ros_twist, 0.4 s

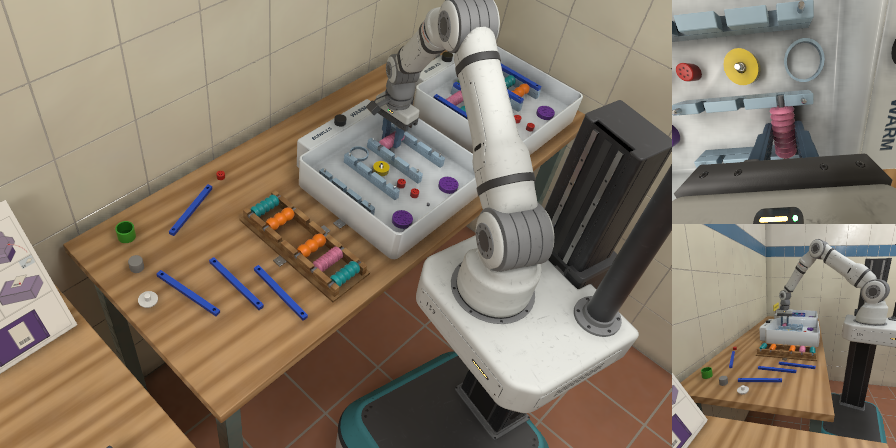R -98 -561 62, 0 0 -100, 24 -97 0, 30. Base. Camera 796 485 1255, -38 -54 -75, -85 51 7

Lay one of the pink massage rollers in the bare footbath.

twist: {linear: {x: 0.001, y: 0.000, z: -0.008}, angular: {x: 0.00, y: 0.00, z: 0.00}}
gripper: {position: 0.000}
cmd_vel: {linear: {x: 0.000, y: 0.000}, angular: {z: 0.000}}
